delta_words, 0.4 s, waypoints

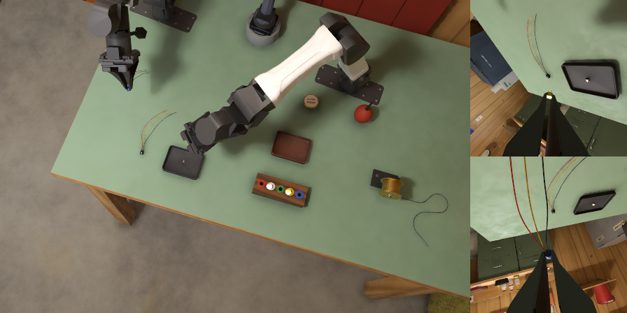R -209 1067 559, 4 69 -72, 99 -11 -6, 9. L -47 1102 449, -70 71 5, 45 51 -73, 7. Camera 1212, 5 94 33, 100 -6 0

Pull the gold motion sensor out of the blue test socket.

R left 38 down 12 near 2 tipaway 5 cw 15 close 5 L right 20 down 26 near 28 tipnear 14 tipright 7 close 5
